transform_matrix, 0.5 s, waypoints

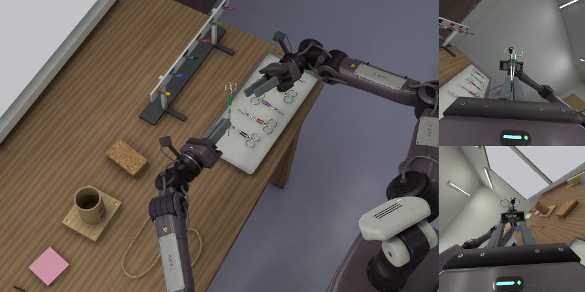R 549 -326 1032, 27 96 11, 68 -11 -72, 36. L 562 -205 1026, -9 -99 7, -68 12 72, 5. Camera 130 514 2482, 25 -40 -88, -84 -54 1
right matrix: 0.680 0.681 0.272 0.549 -0.270 -0.112 0.956 -0.326 0.681 -0.724 0.108 1.032; gripper: 0.036
left matrix: 0.724 -0.684 -0.090 0.562 -0.014 0.116 -0.993 -0.205 0.690 0.720 0.074 1.026; gripper: 0.005

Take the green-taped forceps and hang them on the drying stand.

right matrix: 0.672 0.689 0.270 0.572 -0.263 -0.119 0.957 -0.250 0.692 -0.715 0.101 1.043
left matrix: 0.724 -0.684 -0.090 0.562 -0.014 0.116 -0.993 -0.205 0.690 0.720 0.075 1.025; gripper: 0.000
